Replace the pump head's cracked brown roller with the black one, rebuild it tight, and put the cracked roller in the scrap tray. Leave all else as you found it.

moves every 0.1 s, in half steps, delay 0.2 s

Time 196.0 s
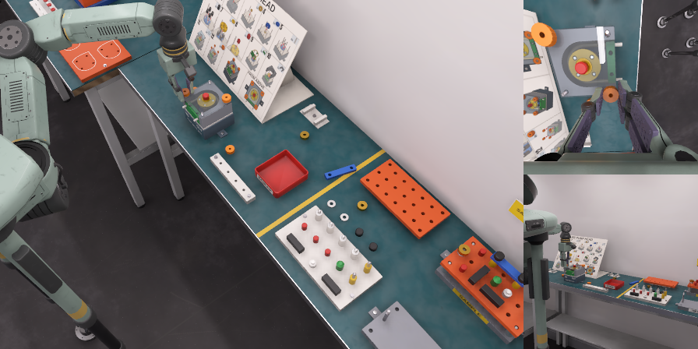C556 R440756493500600500422500438023e351706484

R500500500500394500500e500500500
R500500500500394500500
R500500500500394500500e500504502
R500500500500394500500
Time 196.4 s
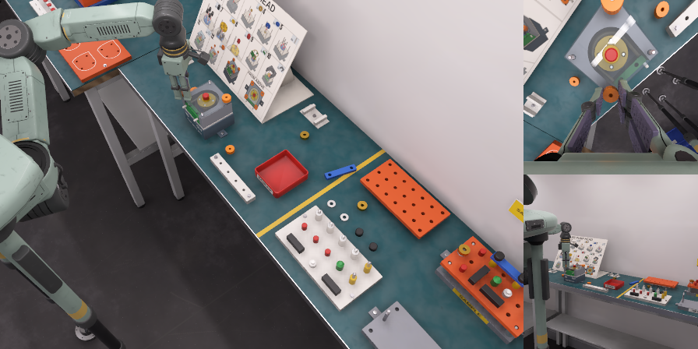C556 R440756493500600500492500400023e351706484

R500500500500394500500e502500500
R500500500500394500500e502504502
R500500500500394500500e501508504
R500500500500394500500e500502502
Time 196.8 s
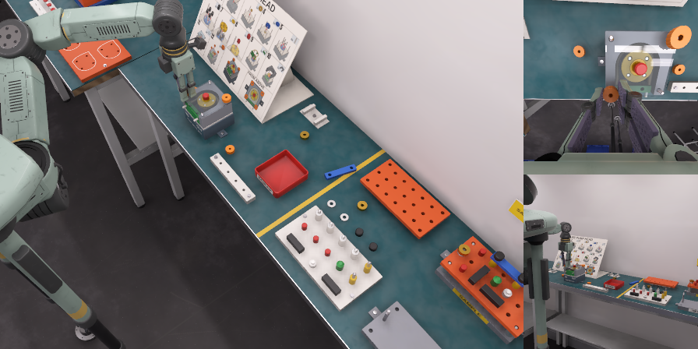C556 R440756493500600500567500426023e351705484

R500500500500392500500e502494498
R500500500500392500500e500500500
R500500500500392500500
R500500500500394500500e502500500
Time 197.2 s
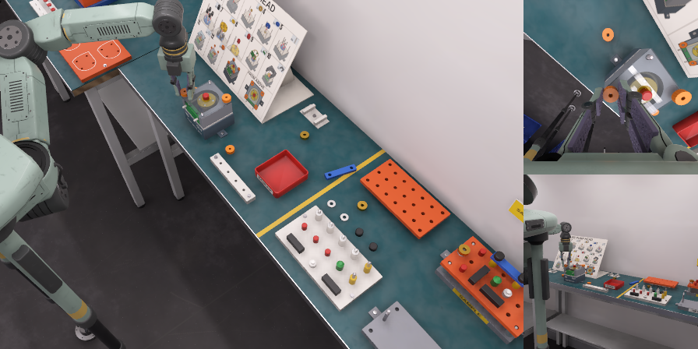C556 R440756493500600500600500497023e351705484

R500500500500392500500e500502500
R500500500498400500500
R500500500500440500500
R500500500500480500500
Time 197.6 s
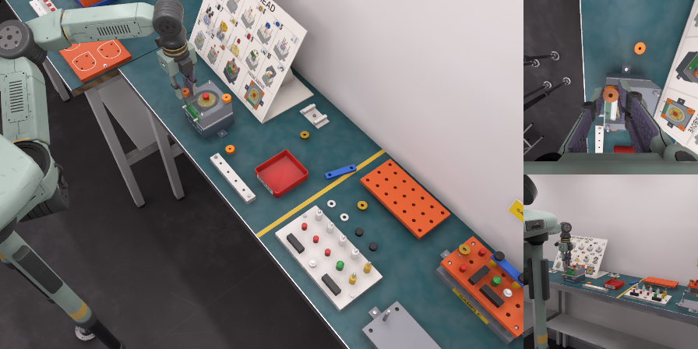C556 R440756493500600500570500571023e351705484

hold
hold
R500500500500500500510
R500500500500500500509
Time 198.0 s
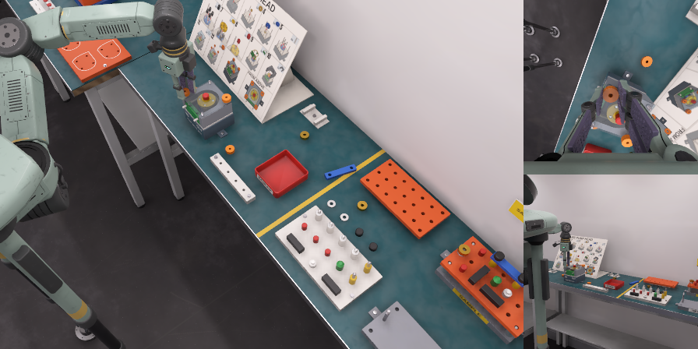C556 R440756493500600500548500588023e351702483

hold
hold
R500500500500508500500
R500500500500546500500
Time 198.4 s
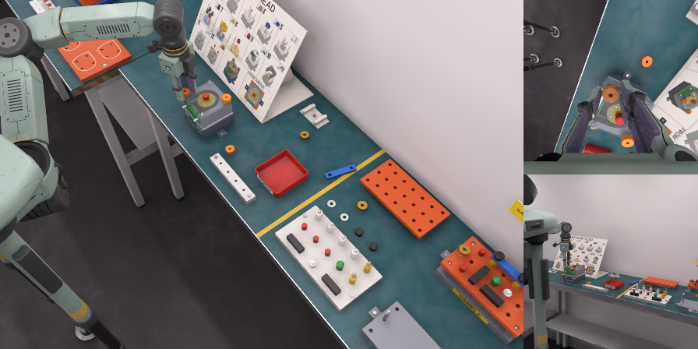C556 R441756493500600500548500588033e351702482

R500500500500586500500
R500500500500604500500
R500500500500606500500e505542517
R500500500500604500500
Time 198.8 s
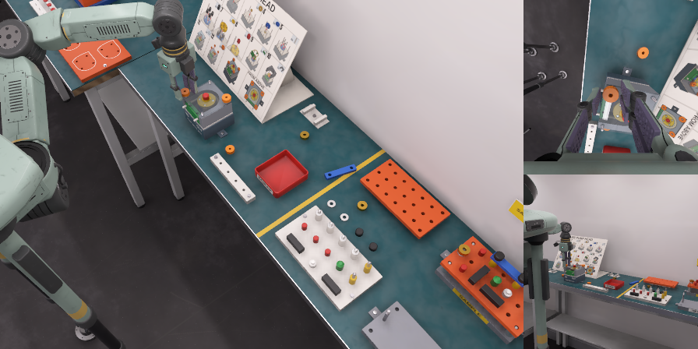C556 R440756493500600500575500567032e351705484

R500502500500608500500
R500502500500606500500
R500500500500608500500e502498500
R500500500502608500500
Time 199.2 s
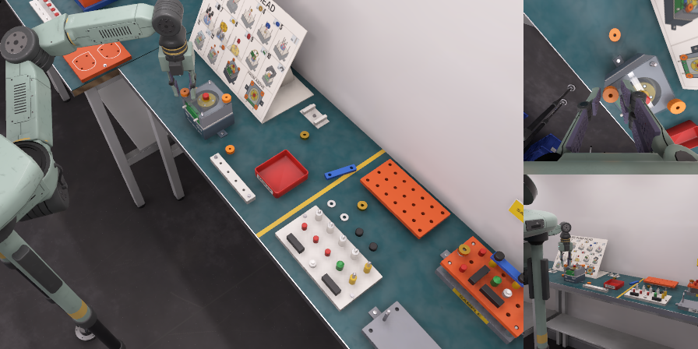C556 R440756493500600500600500492032e352714487

R500500500502606500500e500496498
R500500500500604500500e500494498
R500498500500604500500
R500500500500606500500e500498500
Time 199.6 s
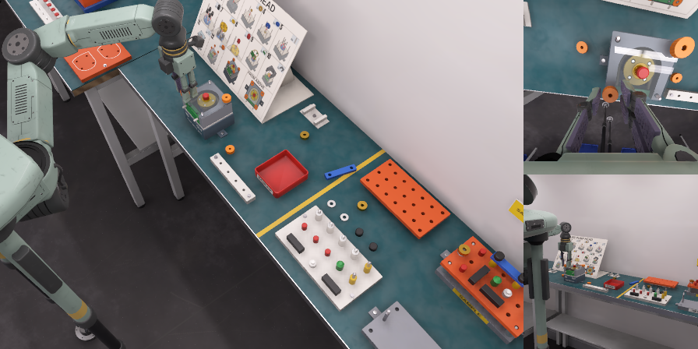C556 R441756493500600500561500421032e352714487

R500502500500608500500
R500500500500606500500e502506502
R500500500500606500500e497490496
R500500500500608500500
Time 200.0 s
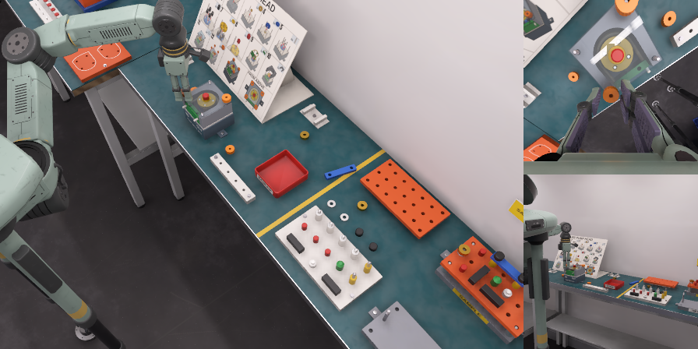C556 R440756493500600500485500401032e352715488

R500498500500608500500e500500500
R500500500500606500500e500496498
R500500500500608500500
R500500500500606500500e498496498
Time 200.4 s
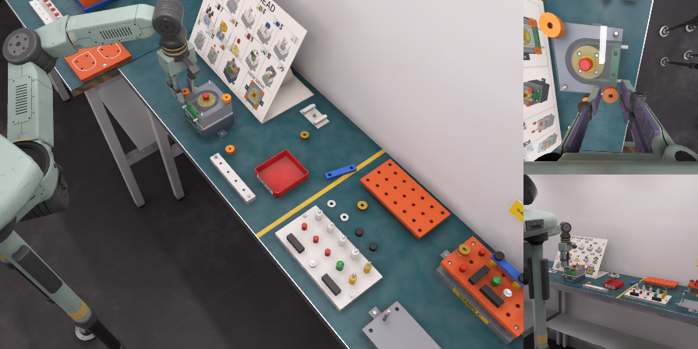C556 R441756493500600500418500443032e352714487

R500502500500606500500
R500500500500606500500e500504502
R500500500500606500500e498494498
R500500500500606500500
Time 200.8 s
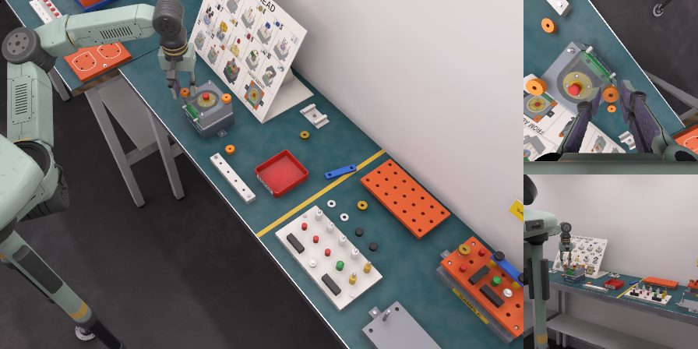C556 R440756493500600500402500521032e352715487

R500500500500600500500e505516505
R500500500500560500500
R500500500
R500500500500502500500
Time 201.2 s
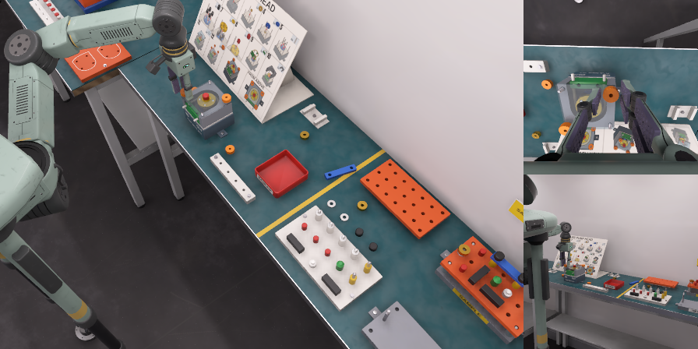C556 R441756493500600500447500585032e353716488

hold
R500500500500500500482
hold
hold
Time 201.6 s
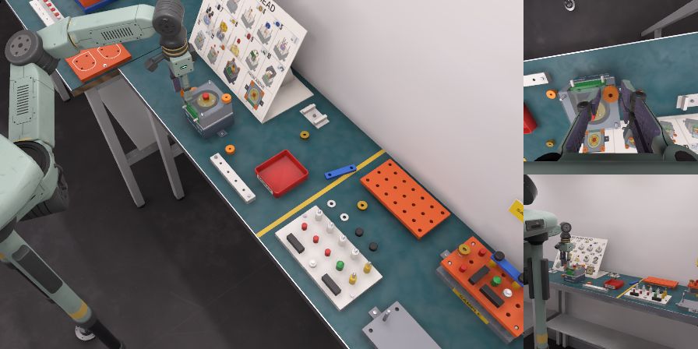C556 R440756493500600500454500589032e353717488

hold
hold
hold
R500500500500492500500
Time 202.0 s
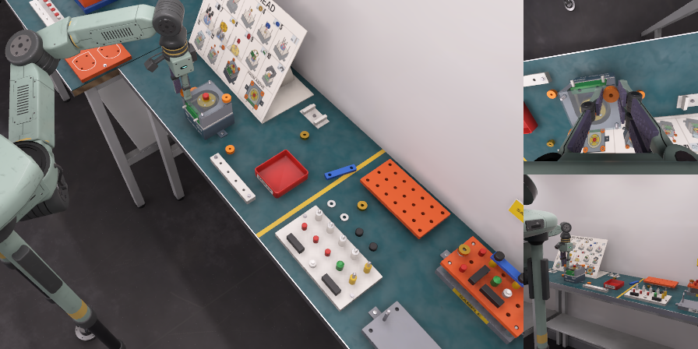C556 R441756493500600500455500589024e353717488

R500500500500454500500
R500500500500414500500
R500498500500396500500
R500498500500392500500
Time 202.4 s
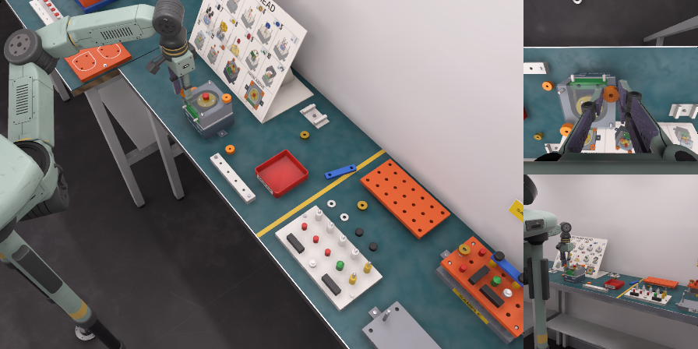C556 R441756493500600500435500576023e353716488

R500498500500394500500
R500498500500392500500e495460485
R500498500500394500500e496466486
R500498500500394500500e499492496
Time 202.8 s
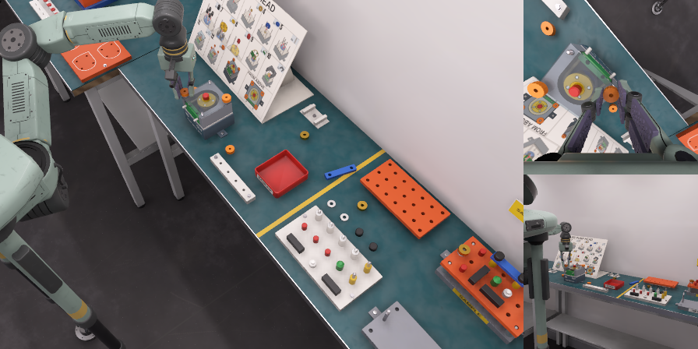C556 R441756493500600500400500504023e351709486

R500498500500392500500
R500498500500392500500e502502502
R500496498500392500500e500502502
R500496498500394500500e503508504
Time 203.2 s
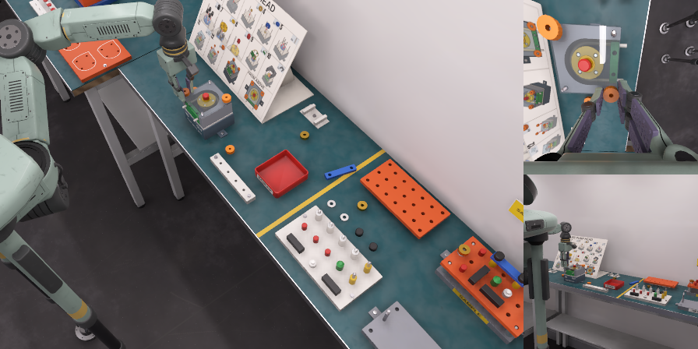C556 R440756493500600500428500430023e351705483

R500496498500394500500
R500496500498392500500e502498500
R500496500500394500500e502502502
R502496500500392500500e500506502
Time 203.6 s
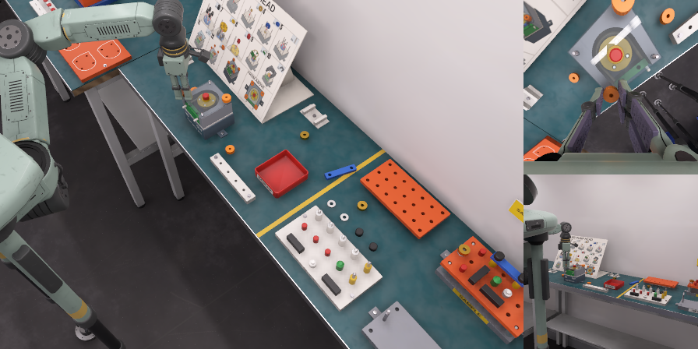C556 R440756493500600500501500400023e351705484

R502496500500392500500e500502500
R502496500500394500500e499492496
R502494500500394500500e500498500
R502494500500394500500
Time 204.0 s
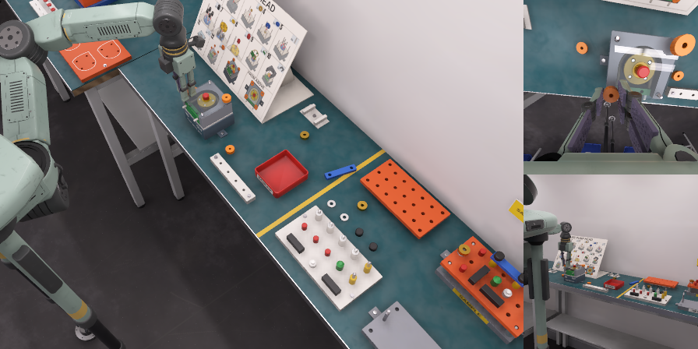C556 R440756493500600500574500433023e351706484

R502494500500394500500e500500500
R500494500500392500500e500502500
R500500500500394500500e501508504
R500502500500394500500e500500500
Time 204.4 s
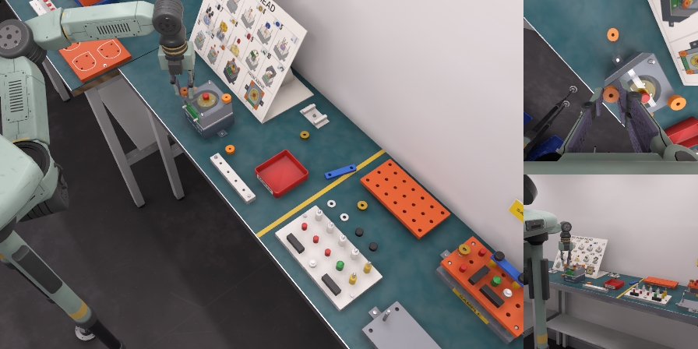C556 R441755493500600500600500508023e351705484

R500502500500394500500e500500500
R500500500500400500500e500502500
R500500500500438500500
R500500500500478500500
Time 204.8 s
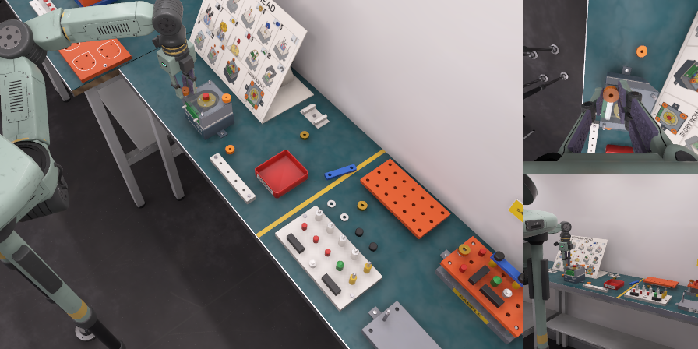C556 R441755493500600500563500577023e351705484

hold
hold
R500482500500500500509
R498462502500506500500
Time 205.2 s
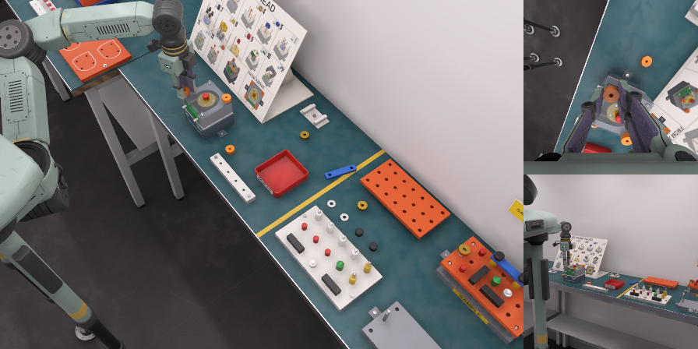C556 R441755493500600500548500588023e351705484

R494448515500532500500
R487448534500558500500
R476468563500576502500
R467492586500584502500
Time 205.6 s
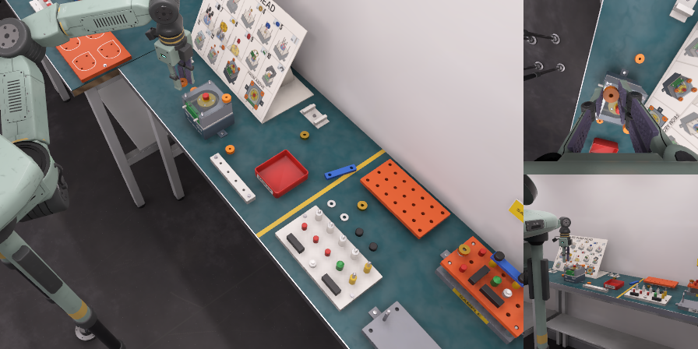C556 R440747496501600500562500579024e351703483

R467508595500592500500
R470518588502594500500
R472536575502596500500e493522507
R479558558502598500500e489526506
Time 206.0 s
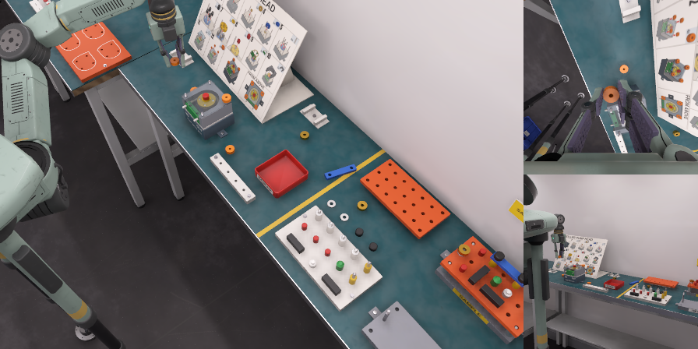C556 R433745514500600499597500524024e351709485

R487578534504596499500e485538508
R493594519502594500500e481534505
R497592507502586500500e483534505
R498586502500574500500
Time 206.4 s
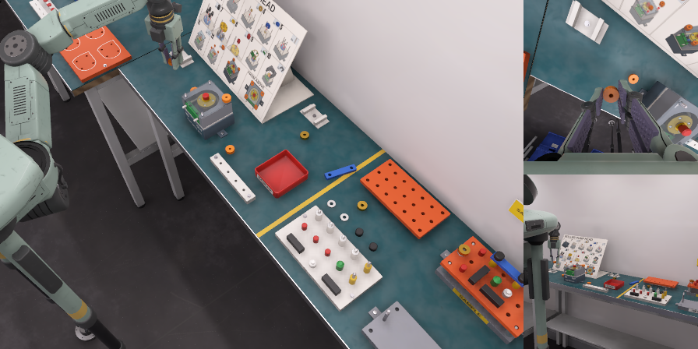C556 R429760525500600500588500452024e349716487

R500574500500546498500
R500554498
R500536498
R500522500
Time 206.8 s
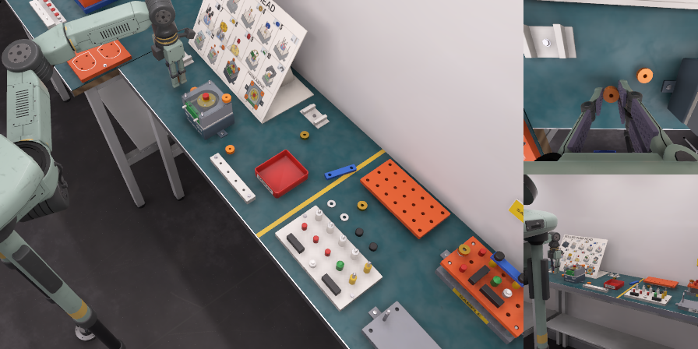C556 R429777525500600500559500419024e347725489

R500512500
R500502500
hold
hold
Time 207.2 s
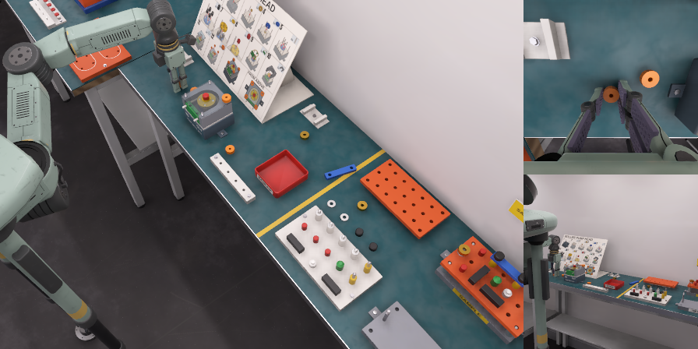C556 R429781525501600500559500419024e346727489

R500500500500500500514
hold
hold
hold
hold
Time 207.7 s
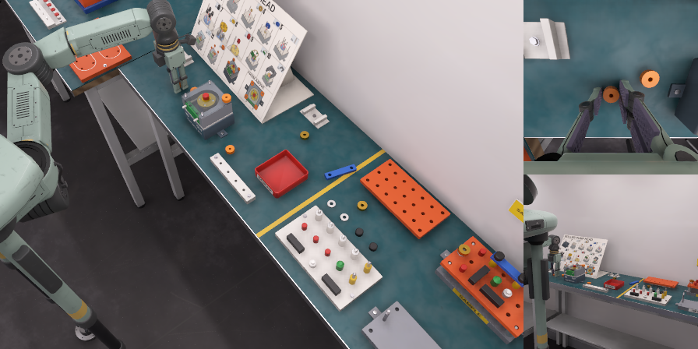C556 R429781525500600500559500419032e346727489

hold
R500492500
R500474500
R500452500500520500500
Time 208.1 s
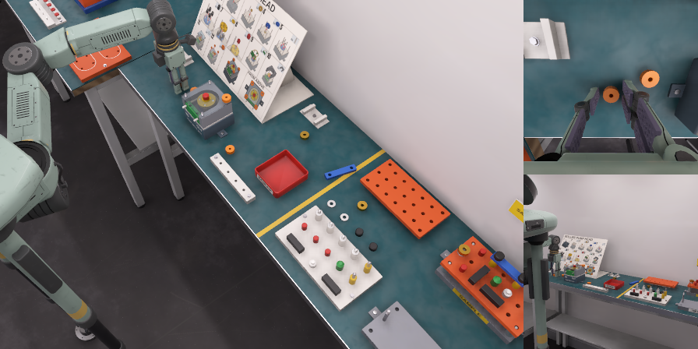C556 R429781525500600500559500419038e346727489

R500430500500552502500
R502416500500578502500
R504414497500592500500e513460494
R509420492500598500500e515450490
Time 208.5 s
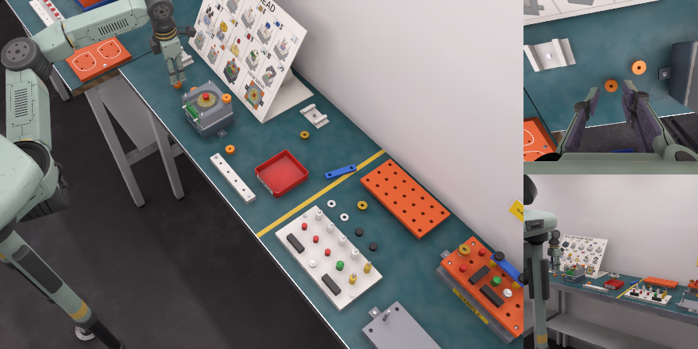C556 R428769525500600500536500407038e347723488

R516428485500598500500e521458493
R525442478500598500500
R534454470500600500500
R542468461500598500500
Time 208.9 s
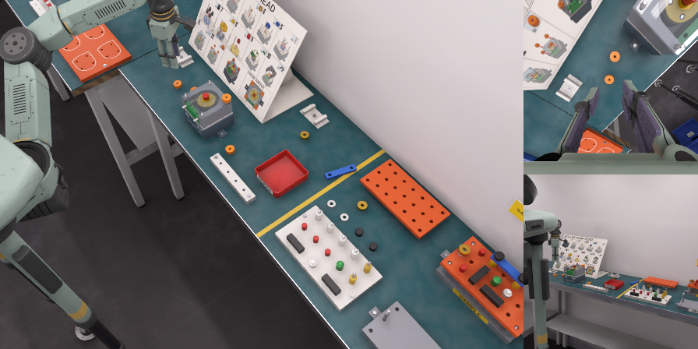C556 R431752523500600500464500407038e350714487

R551478453500596500500e536482498
R558488446500596500500e540478498
R563494441500598500500e549494502
R567500438500598500500
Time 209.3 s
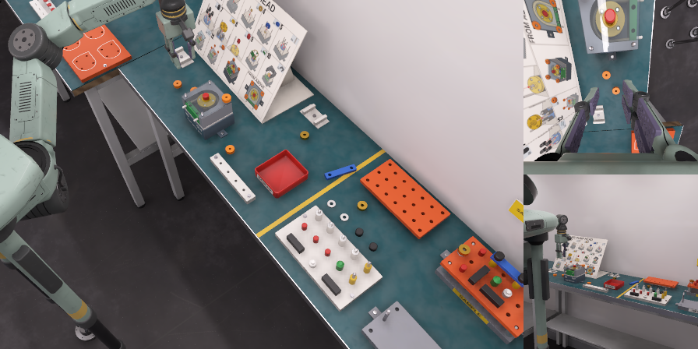C556 R441745514500600500410500457038e358711487

R567502438500598500500
R567500438500598500500e556496497
R569498436500598500500e557484491
R562506443500596500500e554498493
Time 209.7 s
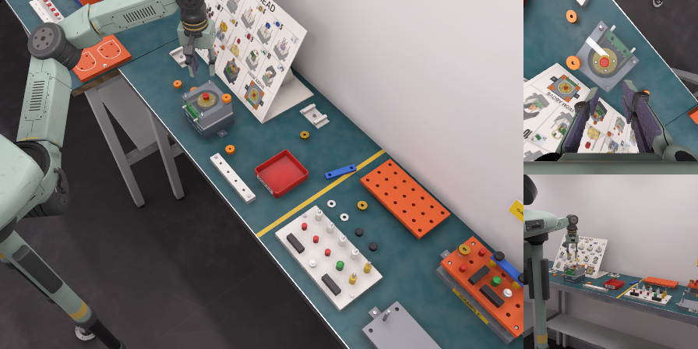C556 R456745500500600500405500531038e369711488

R551522453500596498500e545520501
R532538471498574498500
R514548488500542500500
R502544498500514500500
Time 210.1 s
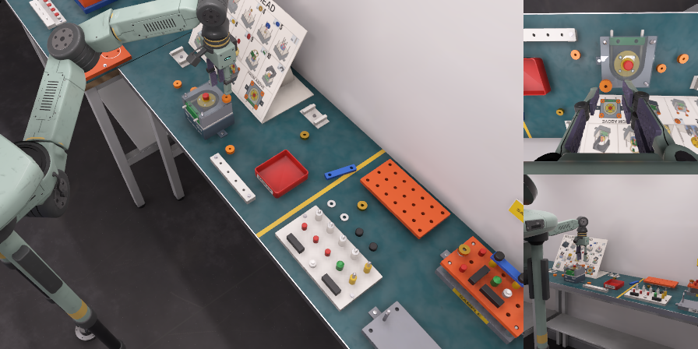C556 R469748488500600500449500586038e381711486

R498534500500504500500
R500520500
R500508500
hold
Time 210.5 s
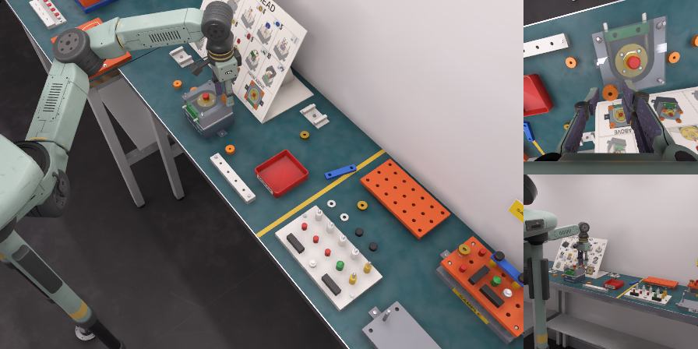C556 R469757488500600500460500591038e382717488

hold
R500500500
hold
hold
R500500500500500500476
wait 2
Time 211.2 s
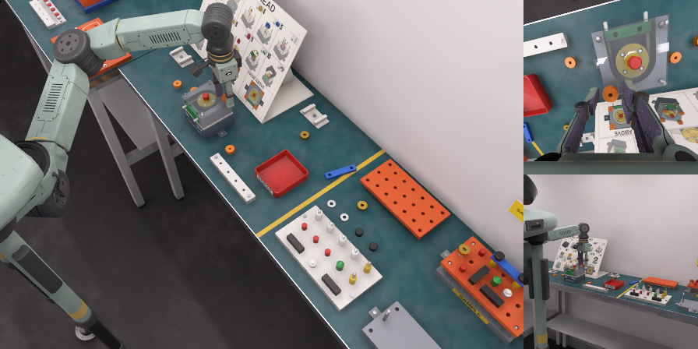C556 R469757488500600500459500591038e382717488

hold
hold
hold
hold
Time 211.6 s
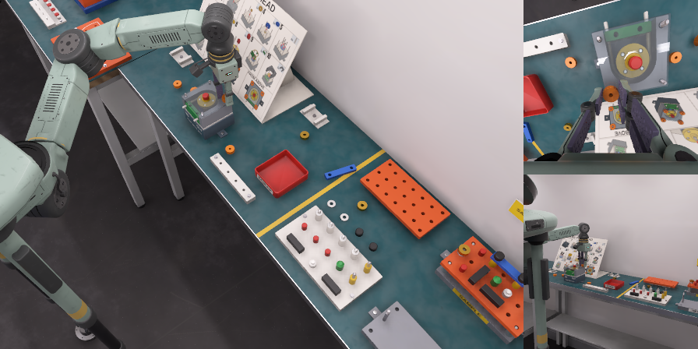C556 R469757488500600500459500591024e382717488

hold
R500500500500474500500
R500500500500432500500
R500500500500404500500
